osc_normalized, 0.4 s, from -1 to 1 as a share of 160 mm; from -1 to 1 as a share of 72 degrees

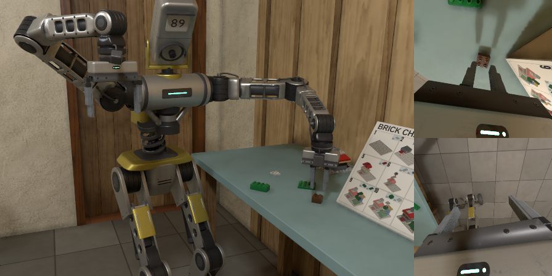R 369 -321 344, 0 0 -100, 0 -100 0, 110. L 492 320 57, 0 0 -100, 86 51 0, 29. Base. Camera 1286 -647 497, -81 53 -23, 55 84 1

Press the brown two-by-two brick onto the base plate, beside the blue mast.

[0.000, 0.000, 0.000, 0.000, 0.000, 0.000, -1.00, 0.001, -0.001, -0.081, 0.000, 0.000, -0.007, 0.48, 0.000, 0.000, 0.000]
